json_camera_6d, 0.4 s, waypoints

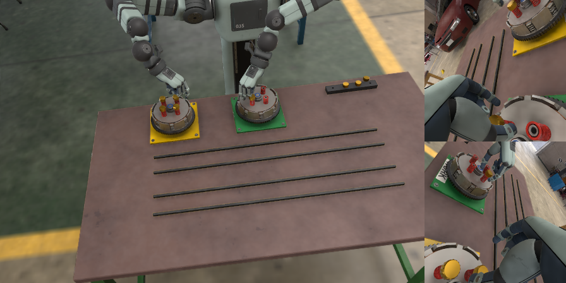R -121 -172 1303, 9 62 78, 91 27 -32, 35, tips 12 6 105, 12 72 106, 5 36 62, -9 34 55. L 130 -174 1325, 10 62 78, 66 -63 42, 19, tips 13 -17 104, 13 -62 105, 6 -36 62, -8 -34 55. Base. Camera 1052, -9 -62 -78
{"right": {"position": [-0.121, -0.172, 1.303], "rotation": [0.412, -0.735, 0.538, 0.907, 0.274, -0.320], "gripper": 0.035, "thumb": [0.012, 0.006, 0.105], "index": [0.012, 0.072, 0.106], "middle": [0.005, 0.036, 0.062], "ring": [-0.009, 0.034, 0.055]}, "left": {"position": [0.130, -0.174, 1.325], "rotation": [-0.749, -0.469, 0.468, 0.656, -0.627, 0.421], "gripper": 0.019, "thumb": [0.013, -0.017, 0.104], "index": [0.013, -0.062, 0.105], "middle": [0.006, -0.036, 0.062], "ring": [-0.008, -0.034, 0.055]}, "base": [0.000, 0.000, 0.000]}

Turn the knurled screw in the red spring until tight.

{"right": {"position": [-0.120, -0.171, 1.302], "rotation": [0.412, -0.736, 0.537, 0.907, 0.275, -0.319], "gripper": 0.036, "thumb": [0.012, 0.006, 0.105], "index": [0.012, 0.072, 0.106], "middle": [0.005, 0.036, 0.061], "ring": [-0.009, 0.034, 0.054]}, "left": {"position": [0.161, -0.162, 1.312], "rotation": [-0.749, -0.471, 0.467, 0.656, -0.626, 0.420], "gripper": 0.019, "thumb": [0.013, -0.017, 0.104], "index": [0.013, -0.061, 0.105], "middle": [0.006, -0.036, 0.062], "ring": [-0.008, -0.034, 0.055]}, "base": [0.000, 0.000, 0.000]}
